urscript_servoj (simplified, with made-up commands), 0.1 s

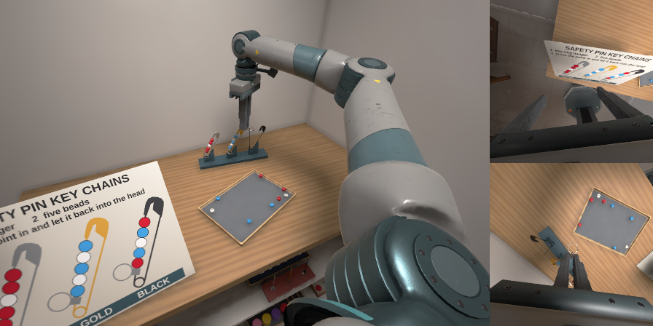R joints 108 67 -101 74 -84 95 -7, 609 -607 1016, 3 1 -100, -25 97 1, 9. L joints 121 28 -91 104 -60 96 -103, 514 94 1172, 0 0 -100, 0 -100 0, 128. Torso joints 663. Base. Head -48 37. Camera 114 -67 1402, 54 -59 -60, -74 -67 0
right: servoj([1.8821, 1.1638, -1.7615, 1.2999, -1.4705, 1.6595, -0.1256])
right: rq_move(237)
left: servoj([2.1081, 0.4946, -1.5890, 1.8158, -1.0548, 1.6818, -1.7945])
left: rq_move(0)
set_torso([0.663])
set_base([0.000, 0.000, 0.0000])
set_head([-0.8314, 0.6433])

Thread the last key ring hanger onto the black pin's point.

right: servoj([1.8774, 1.1101, -1.7624, 1.1416, -1.4826, 1.6738, 0.0121])
right: rq_move(241)
set_base([0.000, 0.000, -0.0005])
